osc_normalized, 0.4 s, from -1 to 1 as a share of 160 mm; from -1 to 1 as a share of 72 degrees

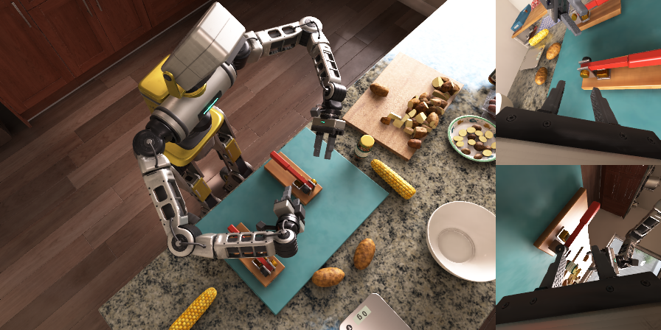R 465 -61 139, -35 79 -50, -69 14 71, 46. L 469 125 137, 32 -79 -53, -73 15 -66, 46. Base. Camera 615 -450 1191, -28 34 -90, 82 57 -4

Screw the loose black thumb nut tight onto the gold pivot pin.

done
